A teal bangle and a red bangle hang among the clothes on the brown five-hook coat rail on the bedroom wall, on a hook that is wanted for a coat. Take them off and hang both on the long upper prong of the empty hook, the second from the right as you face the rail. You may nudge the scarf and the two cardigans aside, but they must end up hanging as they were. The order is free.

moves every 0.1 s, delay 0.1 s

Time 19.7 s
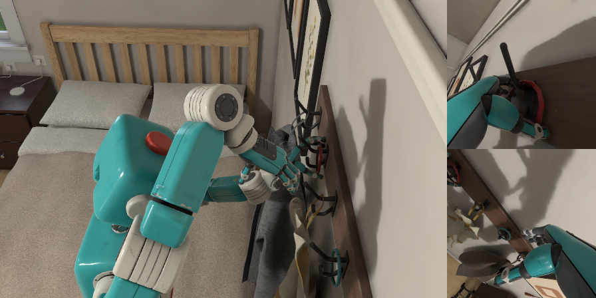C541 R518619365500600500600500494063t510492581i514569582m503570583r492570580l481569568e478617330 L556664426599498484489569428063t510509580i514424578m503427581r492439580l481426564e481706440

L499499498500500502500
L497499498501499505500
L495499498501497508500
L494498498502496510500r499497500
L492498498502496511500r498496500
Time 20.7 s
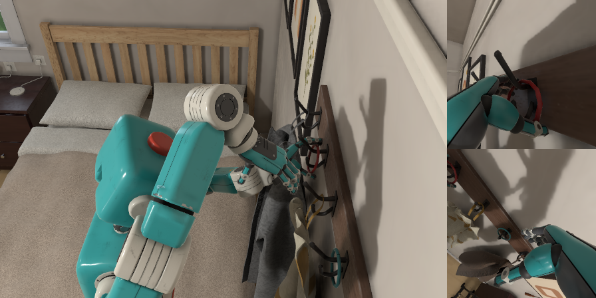C541 R517619365500600500600500494063t510492581i514569582m503570583r492570580l481569568e477617330 L552665426597524492478568430063t510506581i514424578m503430582r490434580l481426564e482700445

Lt500499500
L498499498500500500500t500498501r502503500
L498499499r501504500
Lt500497501r501505500
L497499499500500501500
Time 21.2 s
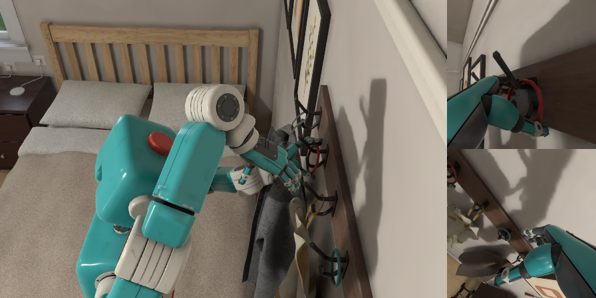C541 R518619365499600500600500494063t510492581i514569582m503570583r492570580l481569568e477617330 L553665426596527494477567430063t510507581i514424578m503430582r492437580l481426564e483700445

L495497498500500504500r500504501
L494494499500500508500e506488505
L492491499500500511500r499502501e509484507
L490487499501500512500
L484474499501500509500
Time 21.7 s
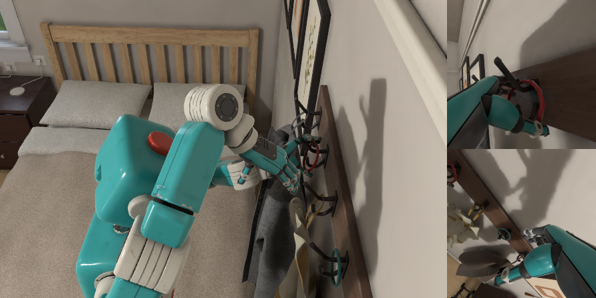C541 R518619365500600500600500494063t510492581i514569582m503570583r492570580l481569568e477617330 L551663426593536494470564430063t511507581i514424578m503430582r492438581l481426564e485696447

L479461498
L480455491500501500500
L484454482500503497500
L489457471500505495500
L492464462499506493500
